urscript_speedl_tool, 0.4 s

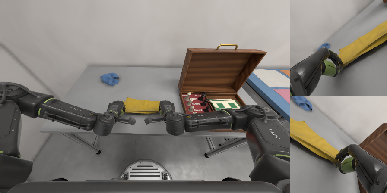R 100 501 317, 1 96 29, 1 -29 96, 0, tips 16 41 123, 24 56 125, 6 55 125, -10 43 56, -22 42 51. L -137 501 316, 0 96 29, -1 29 -96, 0, tips 16 -43 122, 23 -55 125, 6 -53 124, -10 -43 56, -22 -41 51. Base. Head 0 49. Camera 532, 0 75 66, 100 0 0

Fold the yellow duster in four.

speedl(in_tool([0.002, 0.028, -0.071, 0.18, 0.00, 0.00]), a=5) # right
rq_move(255) # right
set_thumb([0.000, 0.000, 0.000]) # right
set_index([0.000, 0.000, 0.000]) # right
set_middle([0.000, 0.000, 0.000]) # right
set_ring([0.000, 0.000, 0.000]) # right
set_little([0.000, 0.000, 0.000]) # right
speedl(in_tool([-0.001, -0.028, -0.070, -0.19, -0.01, 0.01]), a=5) # left
rq_move(255) # left
set_thumb([0.000, 0.000, 0.000]) # left
set_index([0.000, 0.000, 0.000]) # left
set_middle([0.000, 0.000, 0.000]) # left
set_ring([0.000, 0.000, 0.000]) # left
set_little([0.000, 0.000, 0.000]) # left
set_base([0.000, 0.000, 0.000])
set_head([0.00, 0.00])
